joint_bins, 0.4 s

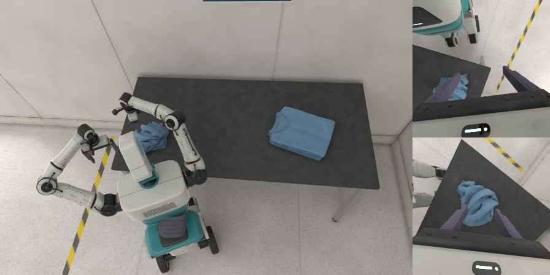R joints 137 -2 -127 61 -34 85 -43, 505 -2 1011, 7 3 -100, 100 -1 7, 81. L joints 155 44 -111 106 -40 104 -120, 313 202 1075, 0 0 -100, 0 100 0, 128. Torso joints 214. Base. Camera -654 -201 2553, 51 -9 -86, -32 -94 -9

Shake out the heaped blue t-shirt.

108 111 129 108 120 121 181 152 128 128 128 128 128 128 128 255 128 128 128 128
